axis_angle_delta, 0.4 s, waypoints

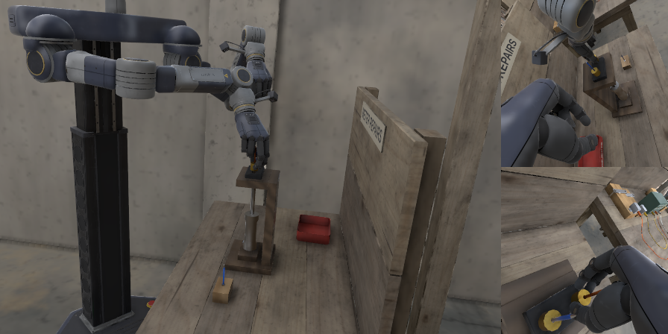R 512 163 311, 0 1 -100, 95 -31 0, 18, tips 17 30 124, 23 62 125, 6 64 125, -9 40 59, -21 39 54. L 312 328 434, 0 0 -100, -86 51 0, 5, tips 15 -32 124, 16 -61 125, 6 -44 74, -10 -40 66, -21 -39 60. Base. Camera 1285 -613 642, -68 67 -30, 68 73 6

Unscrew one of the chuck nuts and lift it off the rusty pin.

right position: 0.0 -0.1 0.0; rotation: -0.02 0.01 -1.00 21.1; gripper: 0.0; thumb: -0.1 1.0 -0.2; index: 0.0 -0.4 0.0; middle: 0.1 -0.6 -0.1; ring: -0.1 0.0 0.5; little: 0.0 0.1 0.4
left position: 0.0 -0.1 0.0; gripper: 0.6; thumb: 0.0 0.0 0.0; index: 0.0 -0.1 0.0; middle: 0.0 0.0 0.0; little: 0.0 0.0 0.0
base: 0.0 0.0 0.0
